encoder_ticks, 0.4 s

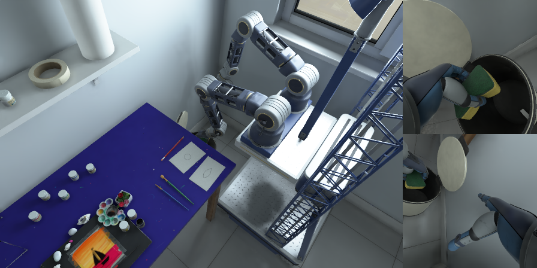R joints 4 63 -2 110 -61 -30 13, 669 -106 608, -5 -5 -100, 71 70 -7, 81, tips 13 -11 103, 22 121 81, 4 129 86, -15 122 82. L joints 0 97 8 103 21 -60 0, 579 109 404, 0 0 -100, -94 -35 0, 44, tips 13 -9 105, 17 -66 106, 3 -65 105, -11 -62 102. Torso joints 444. Camera 2 882 1796, 36 -47 -81, -77 -64 3
2094,2762,2021,3302,1356,1701,2196,81,13,-11,103,22,121,81,4,129,86,-15,122,82,2043,3156,2136,3225,2285,1370,2051,44,13,-9,105,17,-66,106,3,-65,105,-11,-62,102,444

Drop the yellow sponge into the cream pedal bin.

2094,2762,2021,3302,1356,1701,2196,81,13,-10,103,23,122,79,4,130,85,-15,122,82,2046,3118,2137,3267,2287,1367,2053,79,13,10,104,17,-87,105,3,-88,106,-10,-85,104,444
